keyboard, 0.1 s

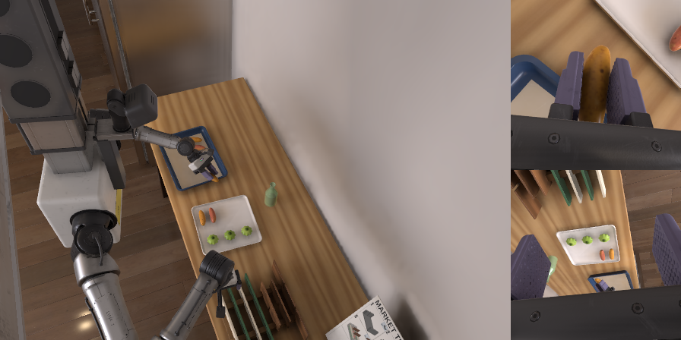R -39 1301 523, 4 100 7, -96 6 -28, 94. L -111 1634 1183, 67 60 -45, -56 0 -83, 24. Base. Camera 2579, 4 80 60, 100 -5 0

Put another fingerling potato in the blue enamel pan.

L> a6 w18 q4 x24
